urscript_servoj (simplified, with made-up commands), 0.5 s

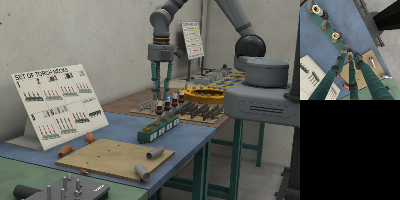R joints 57 -70 23 115 -13 49 -100, 460 -62 175, -1 0 -100, -99 -16 1, 31. Torso joints 886. Base. Camera -125 1324 475, 40 -89 -21, -91 -42 3
servoj([1.0030, -1.2200, 0.4044, 2.0113, -0.2202, 0.8553, -1.7437])
rq_move(193)
set_torso([0.886])
set_base([0.000, 0.000, 0.0000])

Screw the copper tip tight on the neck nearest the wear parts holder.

servoj([1.0035, -1.2195, 0.4040, 2.0118, -0.2189, 0.8546, -1.7432])
rq_move(255)
